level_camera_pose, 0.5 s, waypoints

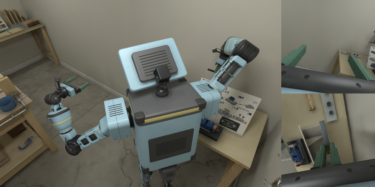R 547 814 1088, -16 99 3, 63 8 77, 11. L -427 700 877, 53 9 84, 85 1 -53, 110. Base. Camera 1125, -3 69 73, 100 5 0
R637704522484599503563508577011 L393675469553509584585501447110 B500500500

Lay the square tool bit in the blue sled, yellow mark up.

R613696516484599503566508575000
